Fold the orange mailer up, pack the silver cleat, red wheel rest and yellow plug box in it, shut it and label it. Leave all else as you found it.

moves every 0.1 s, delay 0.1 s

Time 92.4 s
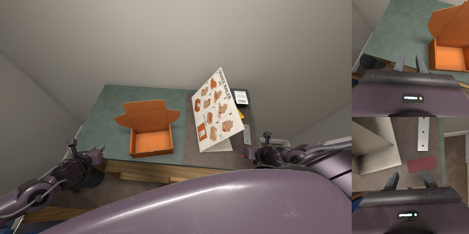C556 R595670314503592540599502489064e625536278 L413651311491571570599500513030e374560213 E484556

R522513542489504500500
R522513542490504500500
R521512542490503500500
R521512542490503501500
R515510531492502501500
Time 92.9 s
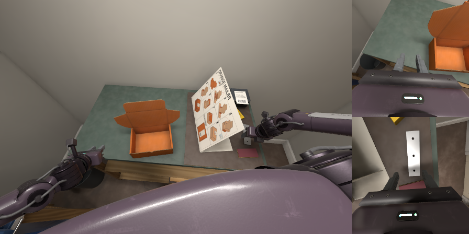C556 R607677339503598521598501482064e626553278 L413650311491571570599500513030e374560212 E484556

R506505512496501500500
R501500500
R500498497500500499500
hold
hold
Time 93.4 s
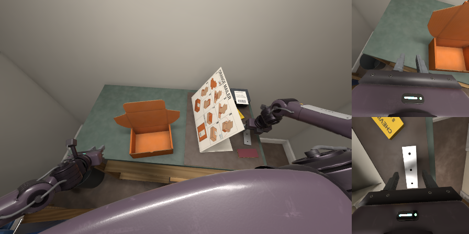C556 R611680347502599514598500480064e623565279 L413651311491571570599500513030e374560212 E484556

hold
hold
L499500499
L499500499
hold
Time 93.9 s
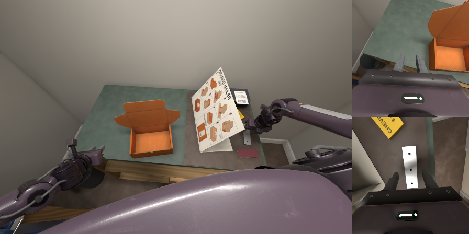C556 R611680347503599514598500480064e623565279 L413651311491571570599500513030e374560212 E484556

hold
hold
R500513500e495510505
R501525501
R500523501
R500515499
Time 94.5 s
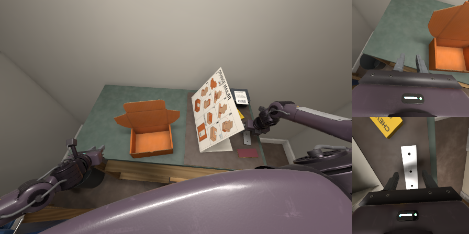C556 R612686347503599514598500480064e622569281 L413651311491571570599500513030e374561212 E484556

R499507498
hold
hold
R500499499500500500464
hold
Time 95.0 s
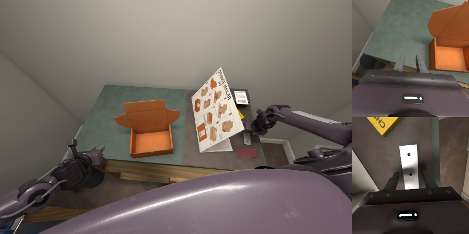C556 R612690347503599514598500480064e620573281 L413651311491571570599500513030e374560212 E484556

hold
hold
hold
hold
hold
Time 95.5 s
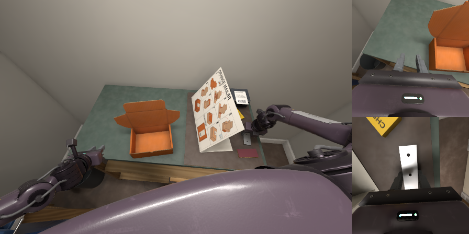C556 R612690347503599514598500480039e620573281 L413651311491571570599500513030e374560212 E484556

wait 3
R499498499
hold
hold
R498477492503493500500
R494458483505485500500
R488460469505483501500
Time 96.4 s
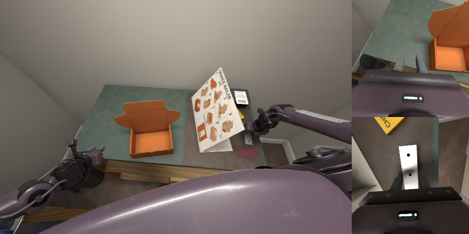C556 R611684345502599517599500487039e622568279 L412651311491571570599500513030e374560212 E484556

R482473457505483501500
R479482452505482501500
R478486452504482501500
R478488452504483501500
R479488452505483502500
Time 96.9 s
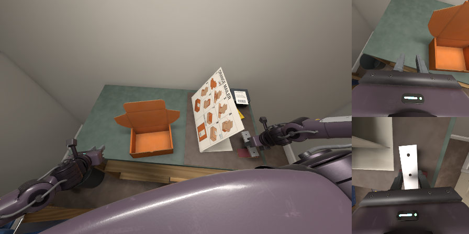C556 R601672322494597524598501521039e626539278 L413651311491571570599500513030e374561213 E484556

R478488452505483502500
R474488454505483501500
R466489461504483500500
R457490471503483500500
R450492484501482500500
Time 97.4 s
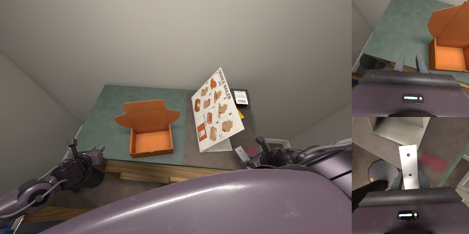C556 R585666299483594528586500552039e623529279 L413651311491571570599500513030e374561213 E484556

R447494495499482500500
R447495502499482500500
R447495503499483499500
R446495504499483499500
R447495506499482499500
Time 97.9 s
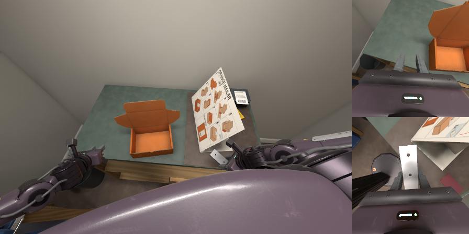C556 R556663298476595520563500577039e626539278 L413651311491571570599500513030e374561213 E484556

R449496509501484498500
R450497513503486496500
R450498516504487495500
R452499518504488495500e460572518
R452499519504488494500e450562526
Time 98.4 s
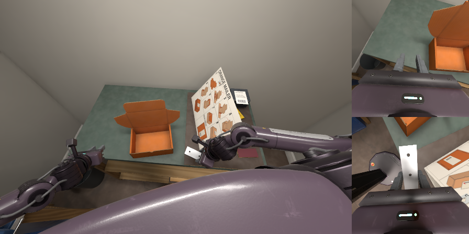C556 R525662306477596517536492593039e616583281 L413651311491571570599500513030e374560213 E484556

R451499520505488494500e442552529
R451499519505488494500e440535535
R451499518504488494500e441516544
R452498519504488495500e442499546
R453498520505488495500e444489543
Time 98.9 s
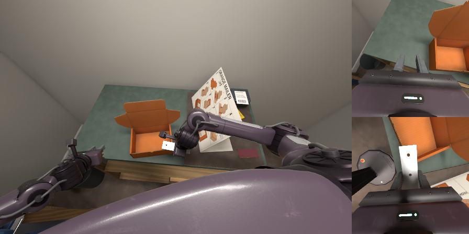C556 R498662317483596521512481597039e584598301 L413651311491571570599500513030e375560212 E484556

R453498520505488495500e444481540
R453500519505488495500e444475535
R455506520504489495500e447478524
R459514520502490496500e453489510
R472529514494494499500e468501500
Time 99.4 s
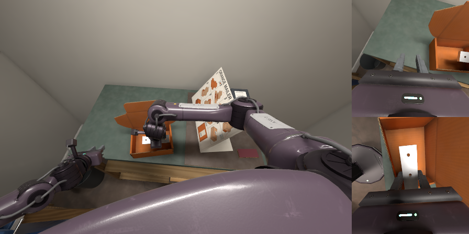C556 R475664328488596525491474596039e560589315 L413651311491571570599500513030e375560212 E484556

R485542508486498501500e480511492
R495549503482500503500e483515488
R501548500483500503500
R503535499490500502500
R502520498497500501510
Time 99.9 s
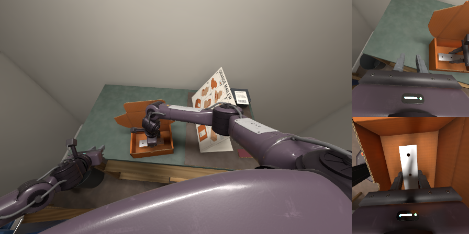C556 R468689332487599498487500599039e544594311 L413651311491571570599500513030e375560212 E484556

R501508498
hold
hold
hold
hold
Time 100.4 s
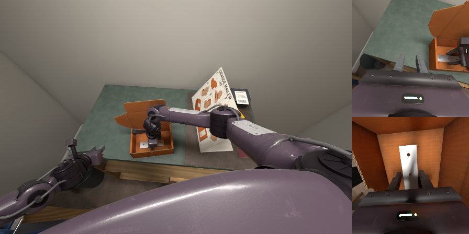C556 R468691332486599499487500599049e544594311 L413651311491571570599500513030e375560212 E484556

hold
hold
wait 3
R503500499
hold
hold
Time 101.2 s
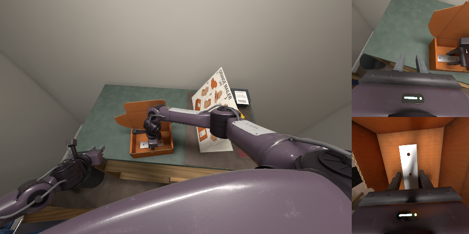C556 R468691332486599499487500599049e544594310 L413651311491571570599500513030e375560212 E484556

hold
R501483499507500500500
R501467498515500499500
R502461497518500499500
R504462497518500498500
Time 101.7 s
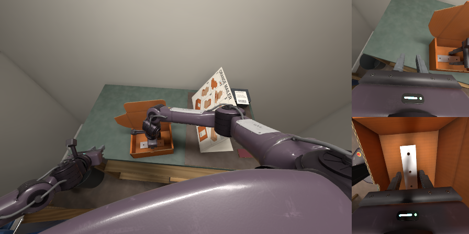C556 R468684331487599509487489598049e549594312 L413651311491571570599500513030e375560212 E484556

R508464496518501498500
R514467492516501499525
R528474485507503502500
R540482479497505505500e542498498
R548491477492505506500
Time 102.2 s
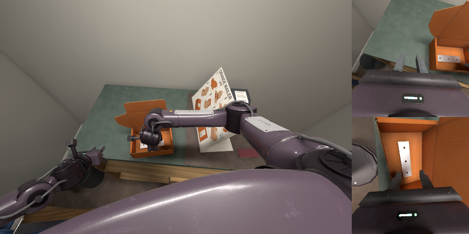C556 R475666327488593536489463592049e559592313 L413651311491571570599500513030e375560212 E484556

R550498476490505506500
R549500476490506507500
R548500475491506507500
R547500475491506507500
R547499476490505507500
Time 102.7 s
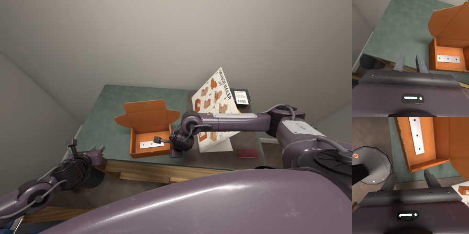C556 R500664314479595522503478598074e590588306 L413651311491571570599500513030e374560212 E484556

R548499477490505507500
R548500477491506507500
R548500479492505506500
R549501482494504505500
R551502486497502503500
